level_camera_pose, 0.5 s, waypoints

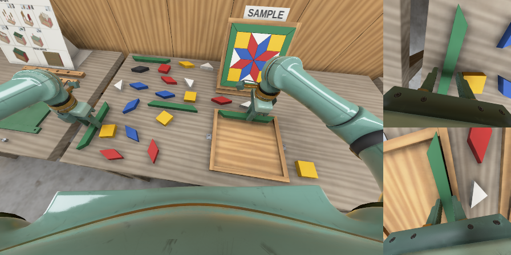R 242 442 302, -1 100 0, 15 0 99, 24. L -414 459 270, 0 100 -1, 99 0 -15, 44. Base. Camera 485, 0 88 48, 100 0 0
R560611326499600500515500599024 L396615317500600499599500485044 B500500500

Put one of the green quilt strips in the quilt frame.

R561613326499600500515500599000 L396615318500600499599500485044
